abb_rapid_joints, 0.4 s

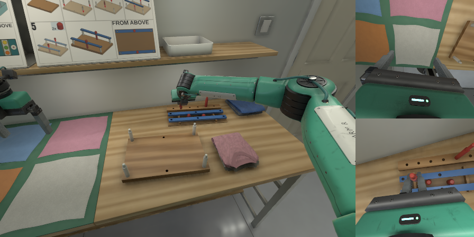R joints 97 23 -104 76 -115 58 -117, 822 -108 106, 63 2 -78, 3 -100 0, 15. L joints 108 68 -90 105 101 -103 39, 528 403 221, 0 0 -100, 1 -100 0, 110. Torso joints 548. Base. Head -7 38. Camera 141 -9 532, 78 -9 -61, -12 -99 0
T_ROB_R: MoveAbsJ [97.1,22.7,-104.5,75.9,-115.5,57.8,-117.0], vmax, fine, tool0;
T_ROB_R: g_MoveTo 14.6;
T_ROB_L: MoveAbsJ [107.6,67.8,-90.0,105.4,100.9,-103.5,39.2], vmax, fine, tool0;
T_ROB_L: g_MoveTo 110.0;
Set_torso [548.0];
Set_base [0.0,0.0,0.0];
Set_head [-6.8,37.7];

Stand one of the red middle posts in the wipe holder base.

T_ROB_R: MoveAbsJ [99.5,24.2,-105.1,90.8,-117.7,59.0,-112.5], vmax, fine, tool0;
T_ROB_R: g_MoveTo 0.0;
T_ROB_L: MoveAbsJ [107.6,67.7,-90.0,105.4,100.9,-103.5,39.3], vmax, fine, tool0;
